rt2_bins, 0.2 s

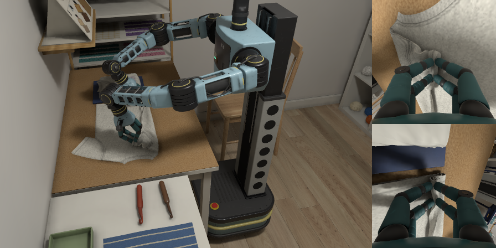R 466 -165 805, -51 1 -86, -86 0 51, 0, tips 19 -9 128, 19 7 128, -19 9 129, -19 -6 128. L 522 126 811, -30 8 -95, 92 -23 -31, 0, tips 19 9 129, 19 -7 128, -19 -8 129, -19 6 128. Base. Camera 533 1155 1640, -18 -78 -60, -98 22 0

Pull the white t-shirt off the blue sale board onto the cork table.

0 129 128 127 128 130 128 255 128 128 128 128 128 128 128 128 128 128 128 128 131 128 125 129 131 127 255 128 128 128 128 128 128 128 128 128 128 128 128 128 128 128
